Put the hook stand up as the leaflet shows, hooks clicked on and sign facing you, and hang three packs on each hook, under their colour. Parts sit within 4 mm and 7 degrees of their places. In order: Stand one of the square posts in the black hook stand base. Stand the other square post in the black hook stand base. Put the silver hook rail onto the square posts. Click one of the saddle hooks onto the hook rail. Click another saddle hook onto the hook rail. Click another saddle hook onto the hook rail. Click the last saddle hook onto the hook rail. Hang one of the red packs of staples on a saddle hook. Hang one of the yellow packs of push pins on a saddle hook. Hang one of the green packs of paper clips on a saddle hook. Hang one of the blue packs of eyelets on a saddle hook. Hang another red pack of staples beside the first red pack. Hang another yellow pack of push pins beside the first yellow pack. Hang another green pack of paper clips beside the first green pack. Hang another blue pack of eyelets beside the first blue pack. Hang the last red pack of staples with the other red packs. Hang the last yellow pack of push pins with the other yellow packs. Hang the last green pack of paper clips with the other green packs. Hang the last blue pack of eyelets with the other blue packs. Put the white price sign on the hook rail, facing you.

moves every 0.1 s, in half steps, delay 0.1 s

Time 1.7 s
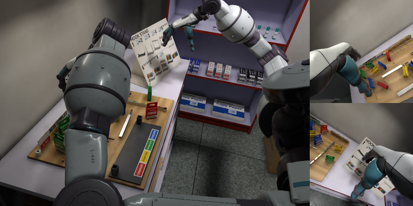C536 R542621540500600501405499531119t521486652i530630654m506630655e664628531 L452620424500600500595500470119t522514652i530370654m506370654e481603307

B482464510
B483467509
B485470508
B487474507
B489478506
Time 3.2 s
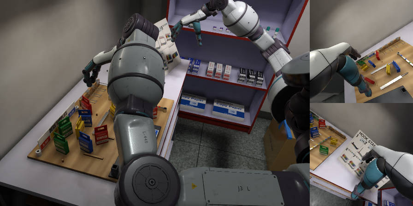C536 R554621555500600501404499526119t521486652i530630654m506630655e675628553 L469620436500600500597500474119t522514652i530370654m506370654e504603320

Re501498499 Le500498500
Re503496497 Le500494497
R500500500e504492499 L500500500e504488496
Re506494497 Le504488496
Re507492496 Le503486494
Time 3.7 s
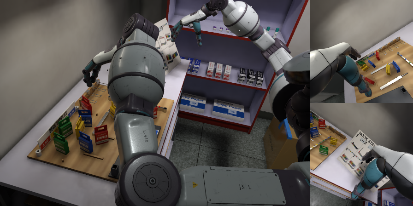C536 R554621556500600501404499526119t521486652i530630654m506630655e676627553 L469620436500600500597500474119t522514652i530370654m506370654e504602319

R500502500e507490496 Le506484495
Re507490496 Le506484495
Re506490495 Le506482495
Re507488493 Le506480495
Re509486492 L500502500e507476493
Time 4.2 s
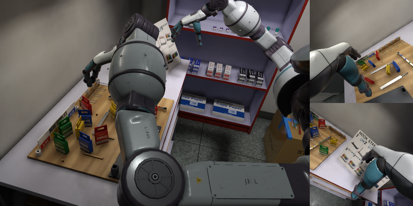C536 R554621556500600501404499526119t521486652i530630654m506630655e678625552 L469620436500600500597500474119t522514652i530370654m506370654e505598318

Re509486492 L500504500e507476493
Re509486492 Le507474493
Re509484492 Le506474495
R501502499e509486492 Le506474495
Re507486493 L500500500e506476495
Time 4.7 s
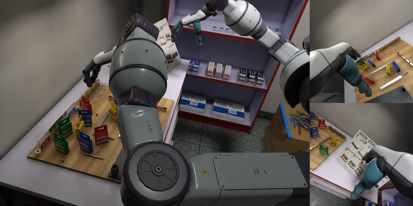C536 R554621556499600501404499526119t521486652i530630654m506630655e680621550 L469620436500600500597500474119t522514652i530370654m506370654e507591316

Re507488493 L500498500e506478495
Re505488493 Le506482497
R500498500e505490493 Le506484497
R500498500e502490496 L500500500
Re503494497 L499498499
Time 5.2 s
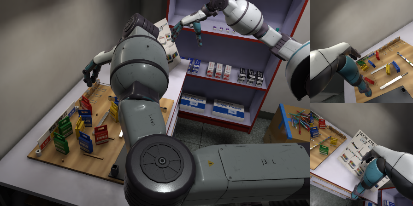C536 R554621556499600501404499526119t521486652i530630654m506630655e682618548 L469620436500600500597500474119t522514652i530370654m506370654e508586316

hold
R500498500
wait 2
E502500
E519502
E548506
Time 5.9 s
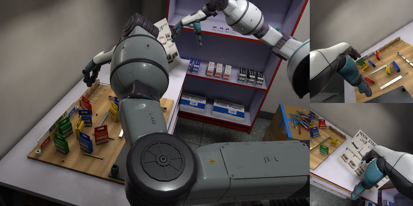C536 R554621556500600501404499526119t521486652i530630654m506630655e682617548 L469620436500600500597500474119t522514652i530370654m506370654e509585315

E582511
E605514
E608514
E589511
E556507
